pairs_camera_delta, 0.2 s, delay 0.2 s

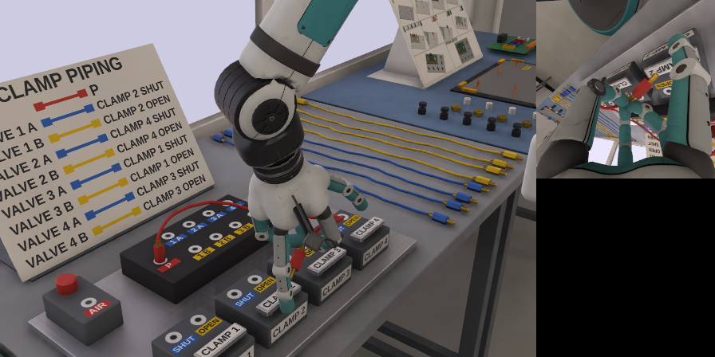R 53 87 813, 26 67 69, -77 -28 57, 0, tips 0 -6 132, 89 -29 145, 5 7 132, -6 7 133, -88 -28 145. Base. Camera 558, -1 -89 -45

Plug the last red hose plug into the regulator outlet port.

position x=-32 y=-48 z=-25 rotation rx=+1.2 ry=-4.9 rz=-4.1 grip=-1 thumb thumb_x=+0 thumb_y=+4 thumb_z=-3 index index_x=+0 index_y=+0 index_z=+0 middle middle_x=-2 middle_y=-3 middle_z=-2 ring ring_x=+4 ring_y=-4 ring_z=-3 little little_x=+0 little_y=+0 little_z=+0 | base forward=+0 left=+0 turn_left=+0.0
